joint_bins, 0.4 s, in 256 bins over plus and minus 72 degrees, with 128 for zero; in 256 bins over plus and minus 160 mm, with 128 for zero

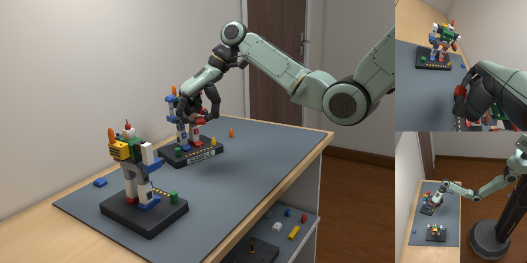R joints 5 30 91 29 -95 -45, 697 57 166, 2 0 -100, 66 75 1, 13, tips 23 34 129, 24 77 131, 8 53 76, -13 51 67. Torso joints 693. Base. Camera 137 724 476, 61 -71 -36, -78 -62 -8

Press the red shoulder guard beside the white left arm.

117 144 112 136 119 116 0 128 128 128 128 128 128 128 128 128 128 128 128 128 128 128 128
